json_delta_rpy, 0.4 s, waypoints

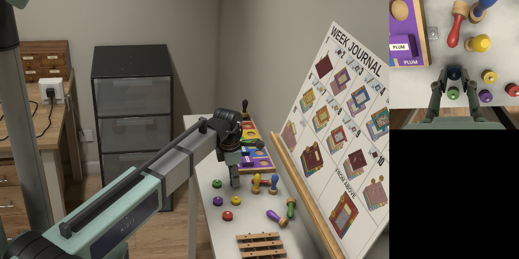R 400 606 880, 17 5 -98, 27 -96 0, 30. Base. Camera 402 -551 1788, -10 84 -53, 99 14 3

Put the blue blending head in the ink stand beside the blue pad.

{"arm": {"position": {"x": 57.3, "y": 106.3, "z": 54.3}, "grip": 0.22}, "base": {"forward": -0.2, "left": -0.1, "turn_left": 0.0}}
